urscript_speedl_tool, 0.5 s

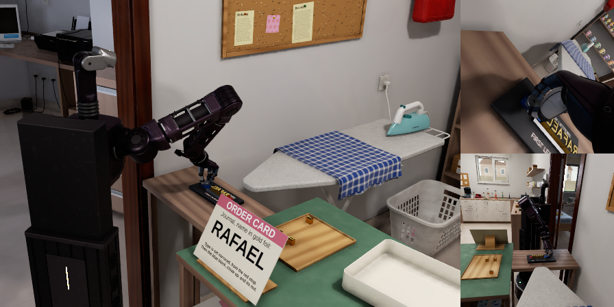R -64 913 1810, 0 100 -1, 62 1 79, 20, tips 13 23 104, 20 56 105, 5 55 105, -9 34 48, -18 35 43. Base. Camera 1805, 1 40 92, 100 -3 0

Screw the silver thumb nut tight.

speedl(in_tool([-0.001, 0.000, 0.000, 0.00, 0.00, 1.67]), a=5)
rq_move(233)
set_thumb([-0.005, -0.026, 0.008])
set_index([0.002, 0.010, 0.002])
set_middle([0.001, 0.011, 0.004])
set_ring([0.000, 0.002, -0.002])
set_little([-0.001, 0.001, -0.002])
set_base([0.000, 0.000, 0.000])
